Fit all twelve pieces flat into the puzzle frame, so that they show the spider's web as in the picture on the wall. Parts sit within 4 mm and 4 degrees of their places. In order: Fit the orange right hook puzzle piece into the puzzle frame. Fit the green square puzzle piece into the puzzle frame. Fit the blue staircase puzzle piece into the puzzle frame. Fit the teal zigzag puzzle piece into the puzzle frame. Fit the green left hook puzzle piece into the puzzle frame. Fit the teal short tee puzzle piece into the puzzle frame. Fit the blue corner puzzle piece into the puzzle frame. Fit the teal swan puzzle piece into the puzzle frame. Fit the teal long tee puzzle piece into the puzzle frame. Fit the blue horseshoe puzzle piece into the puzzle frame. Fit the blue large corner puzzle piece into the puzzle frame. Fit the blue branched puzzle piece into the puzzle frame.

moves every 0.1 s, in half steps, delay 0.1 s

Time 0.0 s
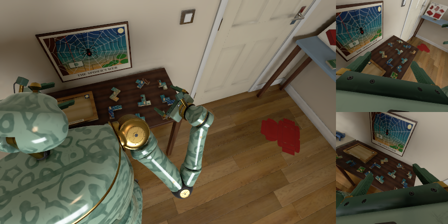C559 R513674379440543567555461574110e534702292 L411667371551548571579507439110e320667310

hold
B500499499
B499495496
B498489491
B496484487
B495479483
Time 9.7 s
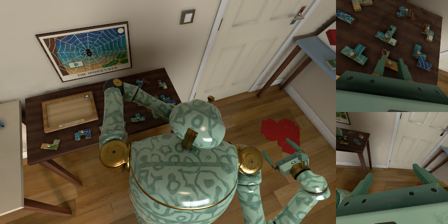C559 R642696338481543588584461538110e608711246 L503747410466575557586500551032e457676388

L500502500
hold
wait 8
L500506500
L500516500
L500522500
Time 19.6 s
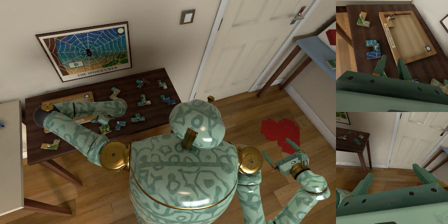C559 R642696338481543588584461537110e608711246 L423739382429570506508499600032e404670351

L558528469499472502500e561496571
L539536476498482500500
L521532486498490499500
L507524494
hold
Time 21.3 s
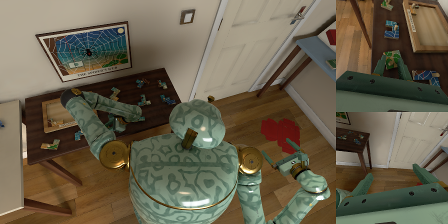C559 R642696338481543588584461538110e608711246 L437752375427568490486500599032e418674369

L500504500
hold
L500500498
L500500498500500500468
hold
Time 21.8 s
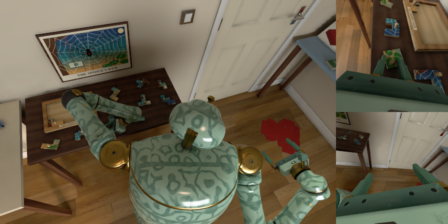C559 R642696338481543588584461538110e608711246 L437754375428568490487500599032e419675369

L500500500
hold
hold
hold
L500486500
L498470500
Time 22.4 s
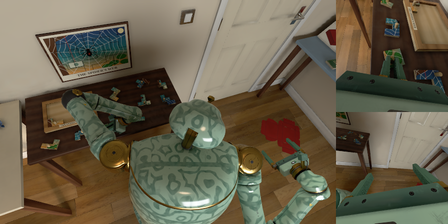C559 R642696338481543588584461538110e608711246 L437753375427568490487500599011e419675369

L489450505500502500500
L477434516500504500500
L455438534499508502500e460468456
L435454551499512502500
L420476561500514502500
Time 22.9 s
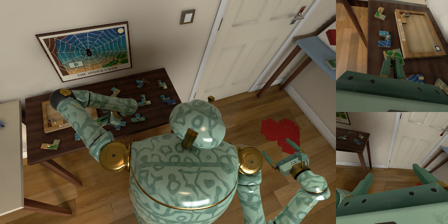C559 R642697337481543588584461537110e608711246 L430739380427568493491501600011e413666363

L419494564500514502500
L426510558500514502500
L436520547502512501500
L454530532502510501500
L476536518
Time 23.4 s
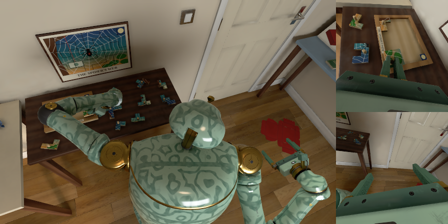C559 R642696338481543588584461538110e608711246 L411741395427568501502501600011e403674350

L490532509
L499524502
L500512500
hold
hold
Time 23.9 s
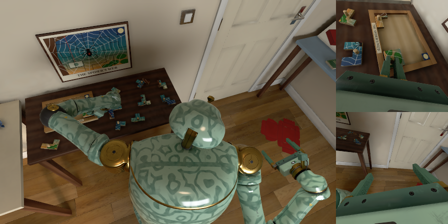C559 R642696338481543588584461538110e608711246 L409747397427568503504500600011e403678350

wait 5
L500502500500502498500
L500506500
L501508498
L502508500
L502508500
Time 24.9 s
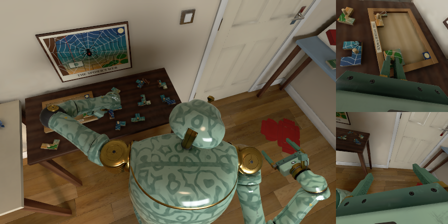C559 R642696338481543588584461538110e608711246 L409749397427568503505501600011e403678350

L501508498
L501508498
L502504500
hold
hold
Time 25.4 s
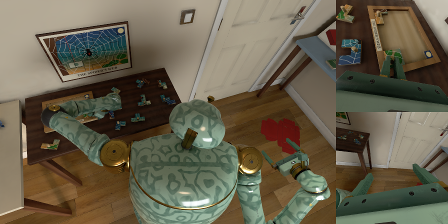C559 R642696338481543588584461538110e608711246 L410750397427568503505500600011e403679351

L500500500500500500510
hold
hold
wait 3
L500484500
L504468501500502500500
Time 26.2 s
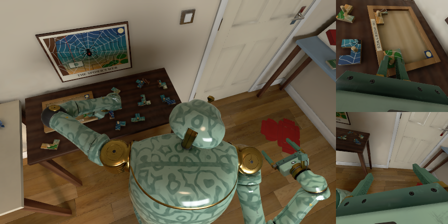C559 R642696338481543588584461538110e608711246 L410750397427568503505501600021e403679351

L521452509500514500500
L540446519500528502500
L556456527500540502500
L570474532500548502511
L576488532500552502500
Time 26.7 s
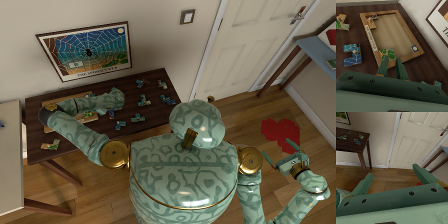C559 R642696338481543588584461537110e608711246 L418739400429568517524500597021e403675350

L576496532500552502500
L574498533500552502500
L576500532502552500500
L576500531502552500500
L578500530502554501500e509502512
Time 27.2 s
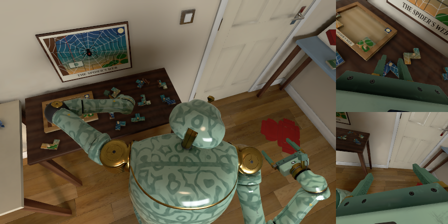C559 R642696338481543588584461538110e608711246 L438738410444567549567501575032e406678355

L580500530502554501500
L577498528502552500500
L577500526502552500500
L579500526502554500500
L579500526502554500500
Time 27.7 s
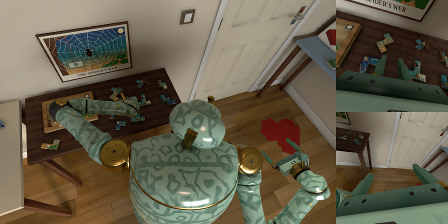C559 R642696338481543588584461538110e608711246 L460738417474566571594501534032e409678358

L579498526502554500500
L578498524501554498500e506488507
L578498524501554498500e509488510
L578498522502554500500e510486514
L577500520501554498500
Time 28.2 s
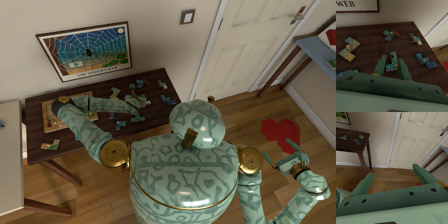C559 R642696338481543588584461538110e608711246 L481737424511565575599501485032e411677361

L577498520501554498500
L577498520501554498500
L577500518501554498500
L575502518501552498500
L572508517500550498500
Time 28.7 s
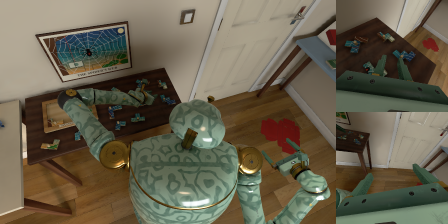C559 R642696338481543588584461537110e608711246 L503738429547564561579500439032e417672368

L565516515500546498500
L548530511502534500500
L531540507502522500500
L514538505500512498500
L503526503
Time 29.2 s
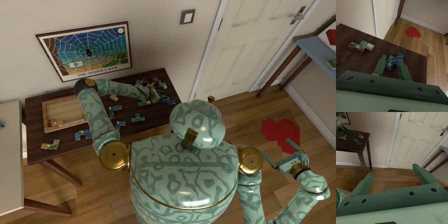C559 R642696338481543588584461537110e608711246 L518744433566563541552500415032e432667379

L500514500500500500500
hold
hold
hold
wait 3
L500508500
